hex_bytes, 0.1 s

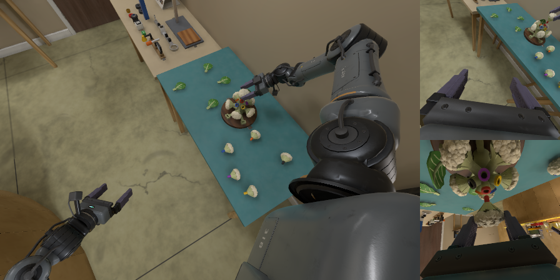R 178 727 604, -76 65 1, 0 1 -100, 60. L -348 662 94, 19 66 73, 98 -7 -19, 94. Base. Camera 918, 0 91 41, 100 0 0

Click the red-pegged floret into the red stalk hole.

8247FF81480080080077D800800800800800800000800800800
